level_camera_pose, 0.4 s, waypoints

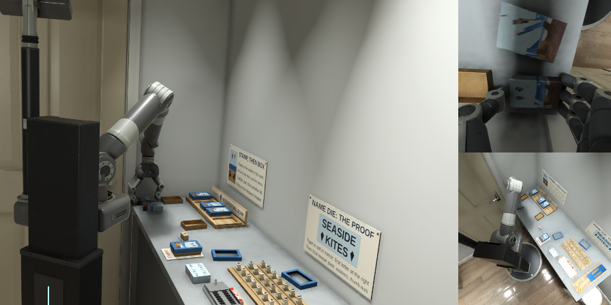R -359 625 2038, -2 100 0, -91 -2 -41, 87, tips 0 -55 176, 30 55 178, 0 55 178, -30 55 178. Base. Camera 658, 1 18 98, 100 -7 0
R410656759498600500409498459087t500500500i500500500m500500500r500500500 B500500500

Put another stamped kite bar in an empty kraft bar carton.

R411654759498600500409498459071t500508500i500493500m500494500r500494500
